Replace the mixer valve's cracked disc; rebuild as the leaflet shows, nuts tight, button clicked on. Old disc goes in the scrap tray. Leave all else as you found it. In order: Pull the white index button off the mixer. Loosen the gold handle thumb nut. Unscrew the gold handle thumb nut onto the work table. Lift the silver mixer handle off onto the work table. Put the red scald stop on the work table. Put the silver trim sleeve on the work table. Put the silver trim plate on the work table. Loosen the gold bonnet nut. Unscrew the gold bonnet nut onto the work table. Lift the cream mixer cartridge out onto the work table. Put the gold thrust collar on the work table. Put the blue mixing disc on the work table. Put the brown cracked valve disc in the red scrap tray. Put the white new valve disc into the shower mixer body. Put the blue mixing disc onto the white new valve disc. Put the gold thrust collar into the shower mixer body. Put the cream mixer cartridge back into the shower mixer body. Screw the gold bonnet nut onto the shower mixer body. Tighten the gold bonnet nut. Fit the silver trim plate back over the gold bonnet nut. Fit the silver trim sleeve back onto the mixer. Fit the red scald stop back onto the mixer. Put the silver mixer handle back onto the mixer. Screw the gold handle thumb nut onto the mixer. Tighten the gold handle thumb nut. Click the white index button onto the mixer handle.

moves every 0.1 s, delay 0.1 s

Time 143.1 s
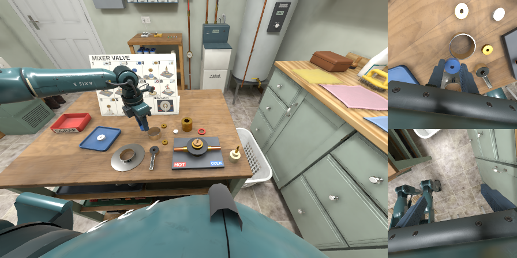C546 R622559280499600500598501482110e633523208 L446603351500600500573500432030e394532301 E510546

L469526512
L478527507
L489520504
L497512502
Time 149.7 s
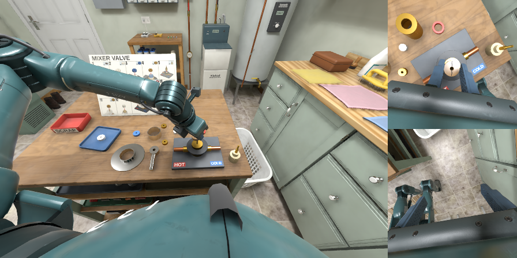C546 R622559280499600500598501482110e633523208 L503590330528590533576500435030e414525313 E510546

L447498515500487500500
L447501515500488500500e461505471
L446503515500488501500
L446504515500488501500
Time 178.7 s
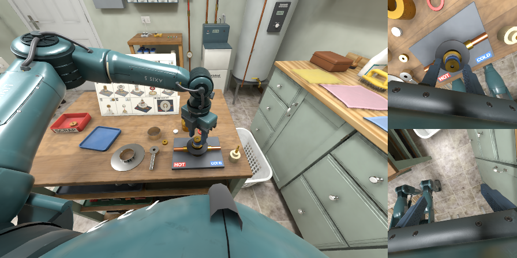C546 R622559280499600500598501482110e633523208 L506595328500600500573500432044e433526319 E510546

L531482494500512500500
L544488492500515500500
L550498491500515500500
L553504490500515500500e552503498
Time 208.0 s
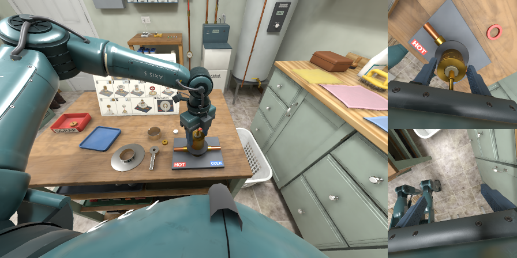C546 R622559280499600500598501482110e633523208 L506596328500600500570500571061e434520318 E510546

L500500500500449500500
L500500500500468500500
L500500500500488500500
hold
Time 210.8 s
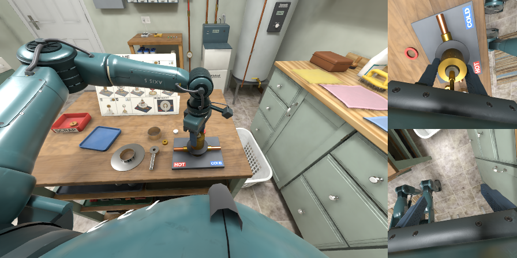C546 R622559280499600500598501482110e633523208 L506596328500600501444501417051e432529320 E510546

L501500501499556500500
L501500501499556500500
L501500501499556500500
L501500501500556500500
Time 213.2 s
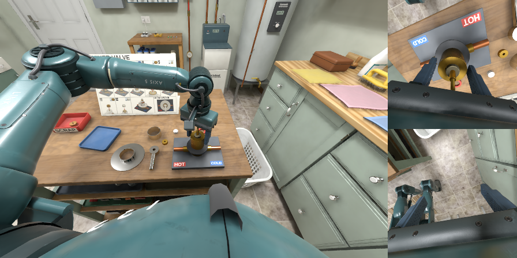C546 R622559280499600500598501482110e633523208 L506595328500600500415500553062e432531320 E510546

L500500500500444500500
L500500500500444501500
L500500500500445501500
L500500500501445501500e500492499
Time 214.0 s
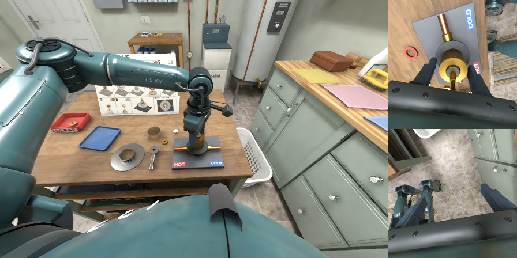C546 R622559280499600500598501482110e633523208 L506596328500600500465500406062e432528319 E510546

L500500500500445501500
L500500500500445500500e501492499
L500500500500445500500
L500500500500445501500
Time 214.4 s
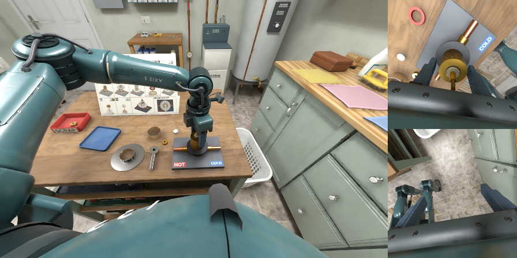C546 R622559280499600500598501482110e633523208 L506596328501600500546499411062e433527319 E510546

L500500500500444501500
L500500500501444501500
L500500500500445501500
L500499500500445500500
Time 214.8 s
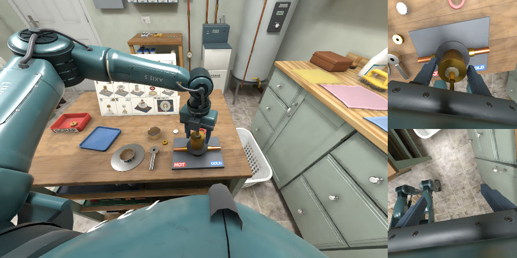C546 R622559280499600500598501482110e633523208 L506596328500600500597500474062e433524319 E510546

L500499500500445500500e502491498
L500500500500445501500
L500500500500444501500
L500500500500444501500
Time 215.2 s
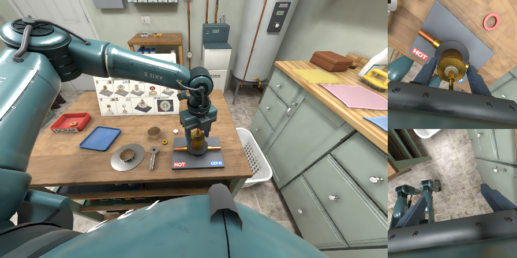C546 R622559280499600500598501482110e633523208 L506596328501600500589500545062e434521318 E510546

L500500500500445501500
L500500500501449501500
L500500500500468500500
L500500500500488500500
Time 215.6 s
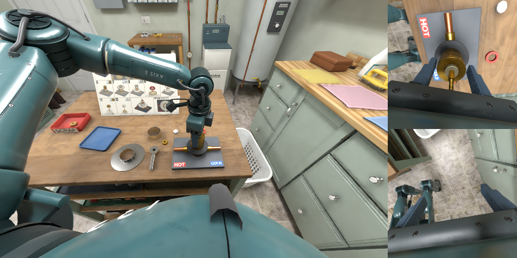C546 R622559280499600500598501482110e633523208 L506596328500600500523500597062e435518318 E510546

hold
L500500500500500500460
L500500500500501500460
L500500500500501500460
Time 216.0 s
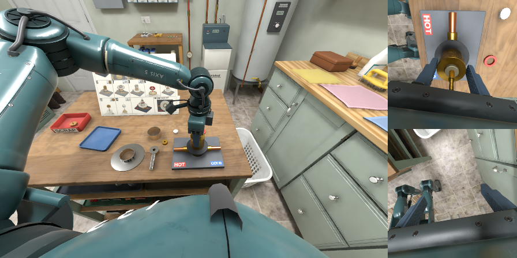C546 R622559280499600500598501482110e633523208 L506596328500600500518500598053e435518318 E510546

L500500502500500500460
L500500502500504500490
L500500502500523500490
L500500502500544499490e498504501
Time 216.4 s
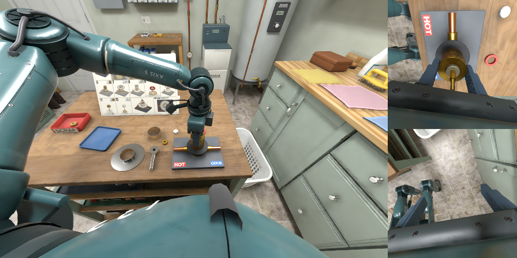C546 R622559280499600500598501482110e633523208 L506596328500600500525500597051e435518318 E510546

L500500502500554499500
L500500502500556499500
L500500502500556499500
L500500502500556499500
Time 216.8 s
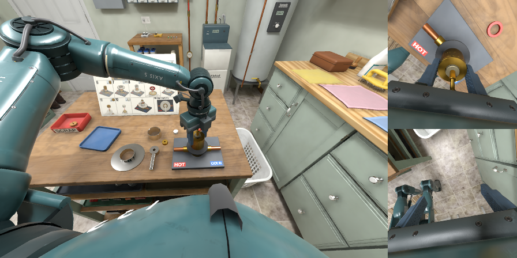C546 R622559280499600500598501482110e633523208 L506596328500600500586500551051e434521318 E510546

L500500502500556499500
L500500502500556499500
L501500502500556499500e499505501
L501500502500557499500
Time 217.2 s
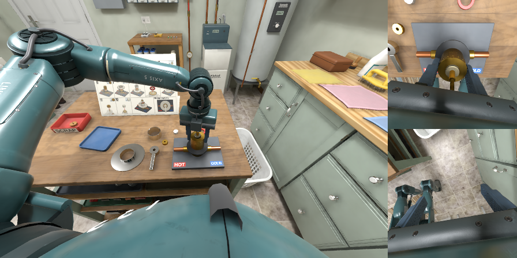C546 R622559280499600500598501482110e633523208 L506596328500600500596500471050e433524319 E510546

L501500502500557499500
L501500502499556499500
L501500502499556499500e497503500
L501500501499556499500
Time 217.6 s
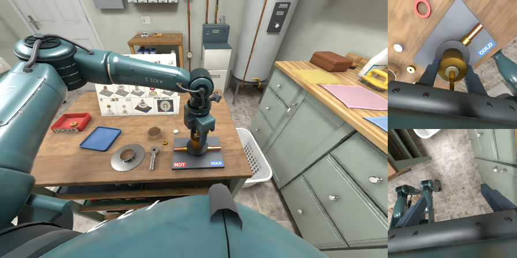C546 R622559280499600500598501482110e633523208 L506596328499600500542500409050e433527319 E510546

L501500501499556498500
L501500501498556498500
L501500501498557499500
L501500501498557499500e500505501
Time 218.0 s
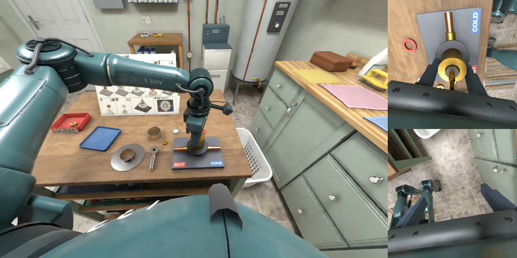C546 R622559280499600500598501482110e633523208 L506596328500600501461501408050e432528320 E510546

L501500501498556499500
L501500501498556500500
L501500501498556500500
L501500501498556500500e500501500
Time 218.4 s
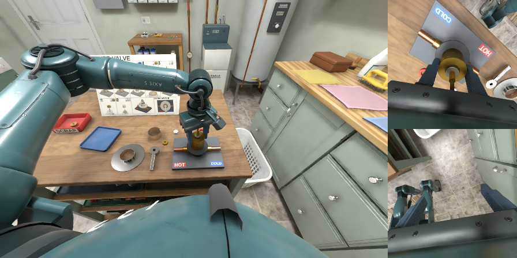C546 R622560280499600500598501482110e633523208 L506597328501600501406501467050e432531320 E510546

L501500501499556500500
L501500501499557500500
L501500501500557500500
L501500501500556500500
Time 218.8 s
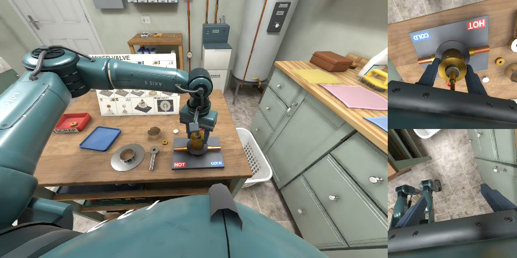C546 R622559280499600500598501482110e633523208 L506596328500600500412500548050e432532320 E510546

L500500501500556499500
L500500501499553499500e500501500
L501500501499533499500
L501500501499512499500
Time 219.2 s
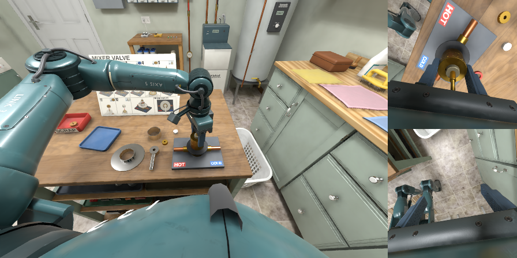C546 R622559280499600500598501482110e633523208 L506596328500600500470500595050e432533320 E510546

hold
hold
L500500501499500499511
hold
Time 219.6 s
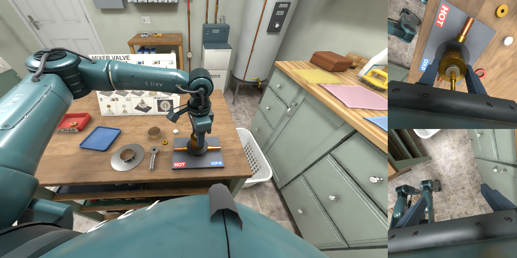C546 R622559280499600500598501482110e633523208 L506596328500600500475500597051e432533320 E510546

hold
L501500500500500500500
L500500500500496500500
L500500500500477500500
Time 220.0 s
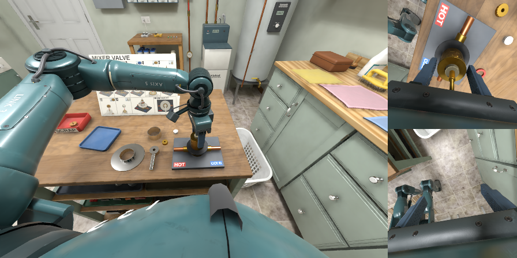C546 R622559280499600500598501482110e633523208 L506596328500600500474500597061e432533320 E510546

L500500500500456500500
L500500500500447501500
L500500500500445501500
L500500500500444501500e502496500
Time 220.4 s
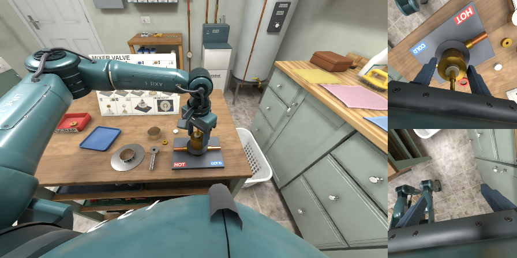C546 R622559280499600500598501482110e633523208 L506596328500600500421500562061e432533320 E510546

L500500500500444500500
L500500500500445500500
L500500500500445501500e499494499
L500500500500445501500
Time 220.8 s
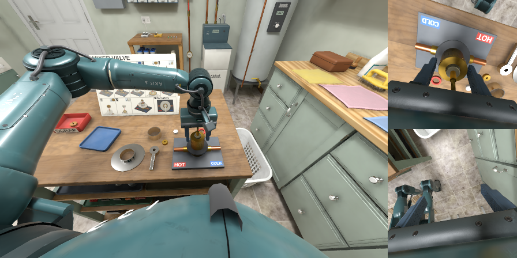C546 R622559280499600500598501482110e633523208 L506596328500600499401500483061e432532320 E510546

L500500500501444501500
L500500500501444500500
L500500500500445500500
L500500500500445500500
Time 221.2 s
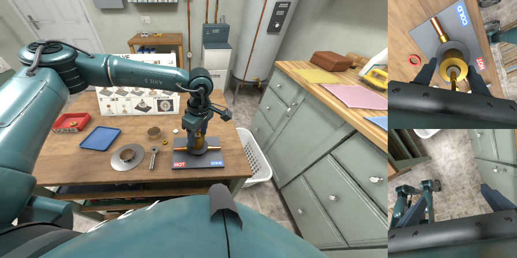C546 R622559280499600500598501482110e633523208 L506596328500600500446500416061e432529320 E510546

L500500500500444501500e501492499
L500500500500444501500
L500499500500445501500
L500500499500445500500
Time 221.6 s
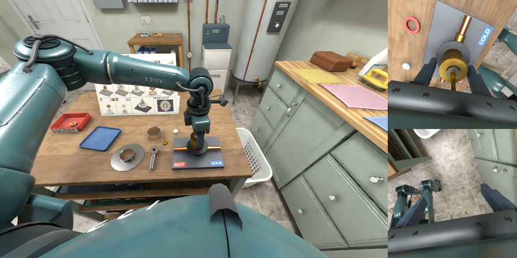C546 R622559280499600500598501482110e633523208 L506596328500600499527499404061e433527319 E510546

L500500500501445500500
L500500500501444501500
L500500500500444501500
L500500500500445501500e502492499
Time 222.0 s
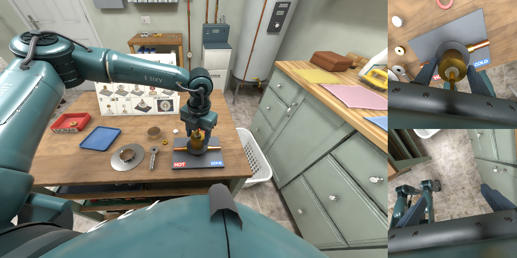C546 R622559280499600500598501482110e633523208 L506596328500600500589500455061e433525319 E510546

L500500500500445501500
L501500500500445500500
L500500500500444500500
L499500500500444501500
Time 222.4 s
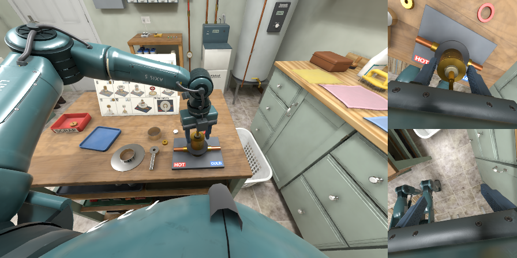C546 R622559280499600500598501482110e633523208 L506596328500600500597500526061e434523319 E510546

L500500500500445501500e503490498
L500500500500445501500
L500500500501448501500
L500500500500467500500
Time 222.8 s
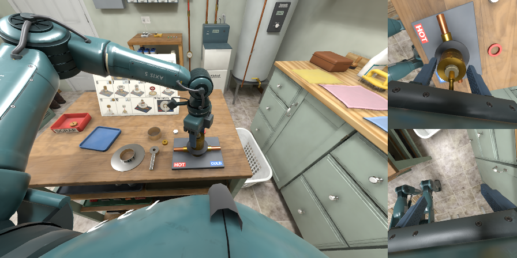C546 R622559280499600500598501482110e633523208 L506596328500600500537500593061e435520318 E510546

hold
hold
L500500500500500500460
L500500500500500500460
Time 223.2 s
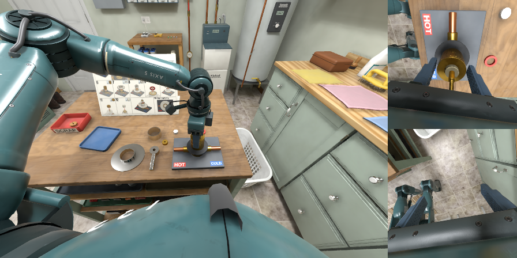C546 R622559280499600500598501482110e633523208 L506596328501600499518500598061e435519318 E510546

L500500500500500500460
L500500502501500500490
L500500502500504500490
L500500501500524500490
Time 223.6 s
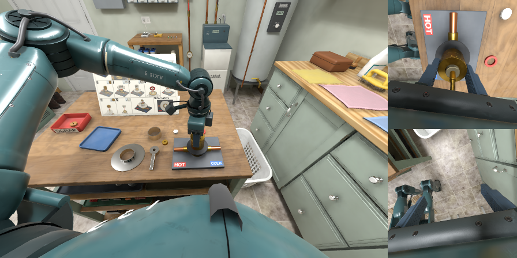C546 R622559280499600500598501482110e633523208 L506596328500600500519500598051e435519318 E510546

L500500501500544500500
L500500501500554500500
L500500502500556499500
L500500502500556499500
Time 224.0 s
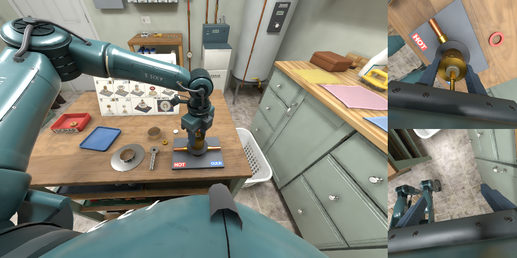C546 R622559280499600500598501482110e633523208 L506596328500600500574500567051e434521318 E510546

L500500502500556499500e500505501
L501500502500556499500
L501500502500556499500
L501500502500556499500
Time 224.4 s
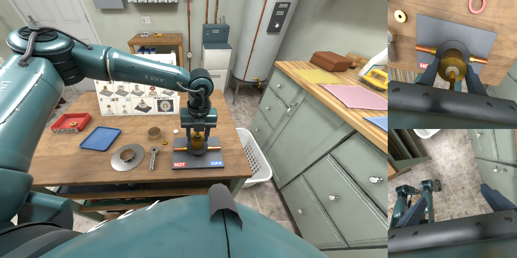C546 R622559280499600500598501482110e633523208 L506596328499600500600500491051e434524319 E510546

L501500502500556498500
L501500501499556498500e496503500
L501500501499556498500
L501500501499556499500
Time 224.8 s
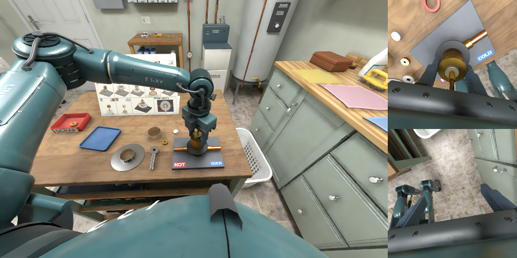C546 R622559280499600500598501482110e633523208 L506596328499600500560501420051e433526319 E510546

L501500501499556499500
L501500501499556499500
L501500501498556499500
L501500501498556499500e498503500
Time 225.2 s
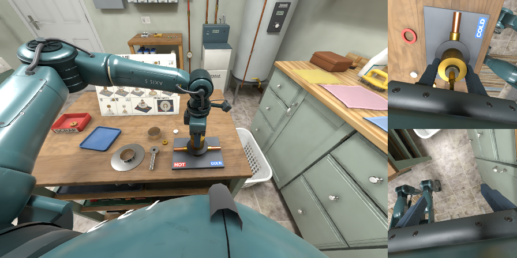C546 R622559280499600500598501482110e633523208 L506597328500600501481501402050e433528320 E510546

L501500501498556499500
L501500501499556500500
L501500501499556500500
L501500501499556500500
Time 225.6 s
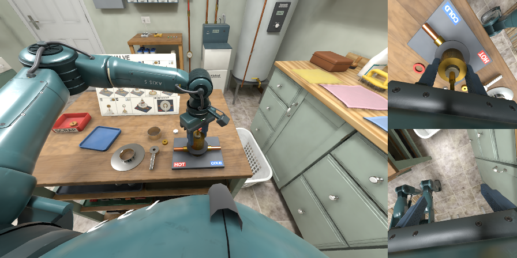C546 R622559280499600500598501482110e633523208 L506596328500600501415501448050e432530320 E510546

L501500501499556500500e499501500
L501500501499556500500
L501500501499556500500
L501500501499556499500
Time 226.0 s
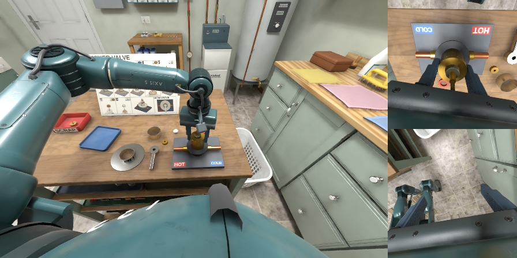C546 R622559280499600500598501482110e633523208 L506596328500600500404500528050e432531320 E510546

L501500501499556499500
L501500501499556499500e498501500
L501500501499553499500
L500500501499533499500
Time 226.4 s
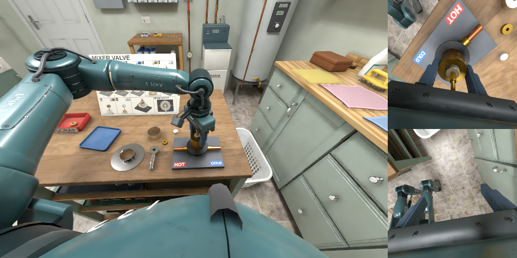C546 R622559280499600500598501482110e633523208 L506597328500600501456499590050e432533320 E510546

L500500501499512499500
hold
hold
L501500501499500499511
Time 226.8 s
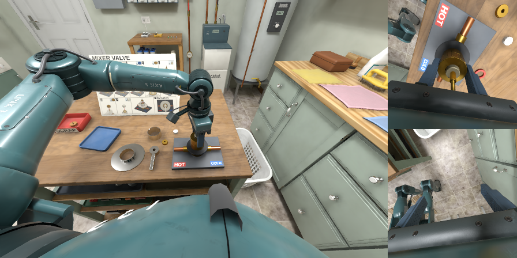C546 R622559280499600500598501482110e633523208 L506597328500600501474499597050e432533320 E510546

hold
hold
L500500500499500500500
L500500500499496500500
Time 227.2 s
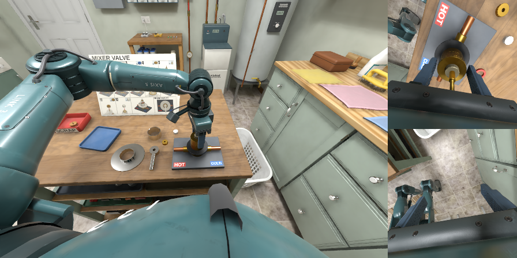C546 R622559280499600500598501482110e633523208 L506597328500600500474500597061e432533320 E510546

L500500500500478500500
L500500500500458500500
L500500500500448501500
L500500500500446501500
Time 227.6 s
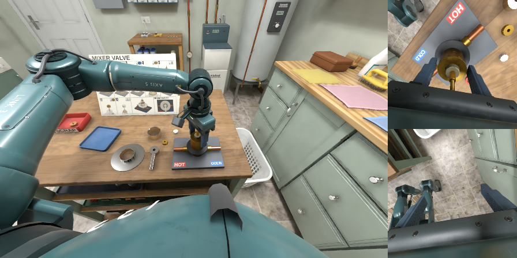C546 R622559280499600500598501482110e633523208 L506597328501600500437501577061e432533320 E510546

L500500500500446501500e499493499
L499500500500446500500
L500499500501445500500
L500499500500446501500
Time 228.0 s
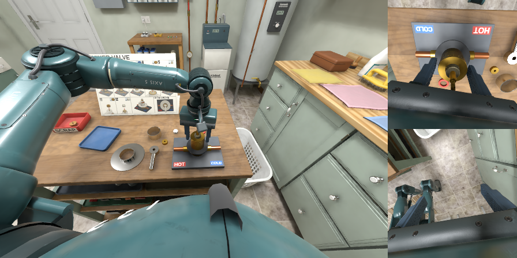C546 R622559280499600500598501482110e633523208 L506596328501600500400501507061e432531320 E510546

L500500500500446501500
L500501500500446501500
L500500499500446500500
L500500500501446500500e501495500
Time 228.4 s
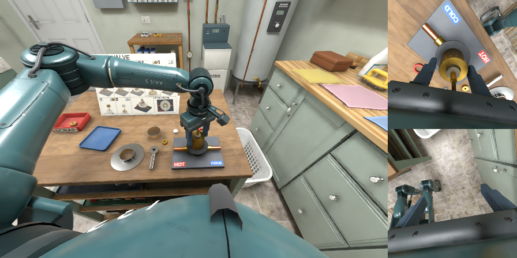C546 R622559280499600500598501482110e633523208 L506596328500600499427500432061e432530320 E510546

L500500500501446501500
L500500500500446500500
L500500500500446500500e500495499
L500500500500446501500
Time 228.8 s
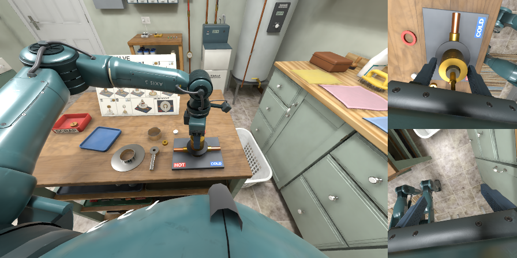C546 R622560280499600500598501482110e633523208 L506597328501600500499500400061e432530320 E510546

L500500500500446501500
L500500500500446500500
L500500500500446500500
L500500500500446501500e503493499
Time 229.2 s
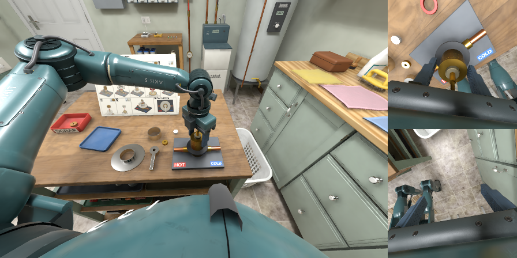C546 R622559280499600500598501482110e633523208 L506597328501600499572499430061e433527319 E510546

L500500500500446501500
L500499500501446501500
L500500500501446501500
L500500500500446500500
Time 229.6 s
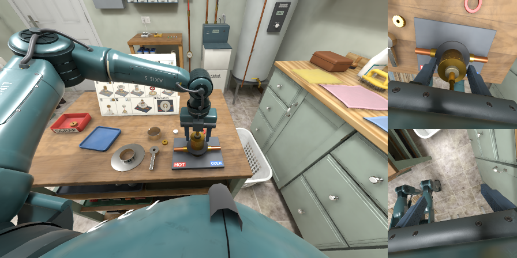C546 R622559280499600500598501482110e633523208 L506597328500600500600500504061e433525319 E510546

L500500500500446500500e501491498
L500500500500446501500
L500500500500446501500
L500500500500449500500
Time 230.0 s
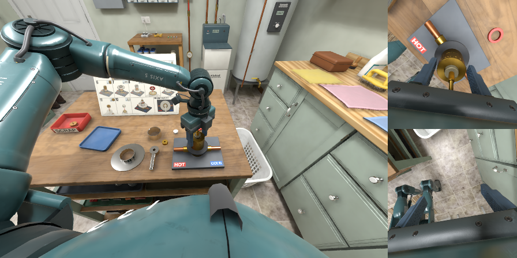C546 R622559280499600500598501482110e633523208 L506596328500600500565500576061e434521318 E510546

L500500500500468500500
hold
hold
L500500500500500500460
